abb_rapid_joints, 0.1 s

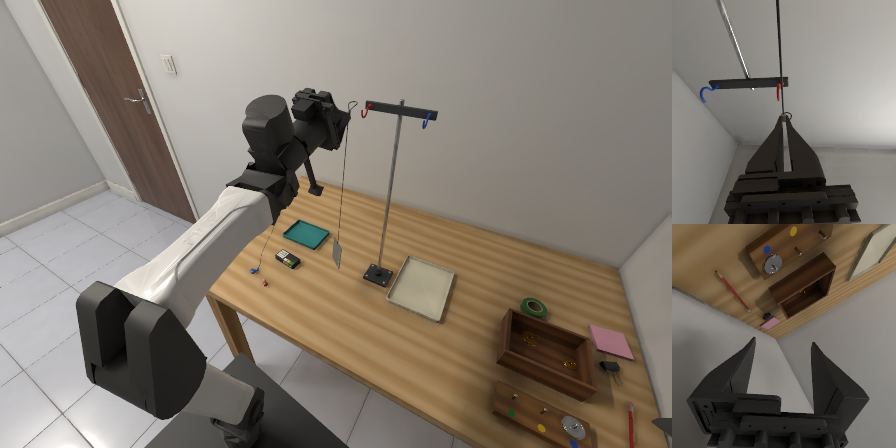R joints -11 -12 124 21 68 23, 421 -289 999, 74 24 -63, 17 83 53, 75. L joints -15 -14 100 -17 76 5, 494 373 1331, 94 1 33, -1 100 1, 5. Camera 23 51 1518, 63 46 -62, 59 -81 0
T_ROB_R: MoveAbsJ [-11.1,-12.1,124.2,20.6,67.6,23.2], vmax, fine, tool0;
T_ROB_R: g_MoveTo 75.0;
T_ROB_L: MoveAbsJ [-15.5,-13.6,100.4,-16.7,75.8,4.7], vmax, fine, tool0;
T_ROB_L: g_MoveTo 5.1;

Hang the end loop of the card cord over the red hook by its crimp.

T_ROB_L: MoveAbsJ [-13.6,-11.8,98.5,-16.2,77.5,4.0], vmax, fine, tool0;
T_ROB_L: g_MoveTo 0.0;
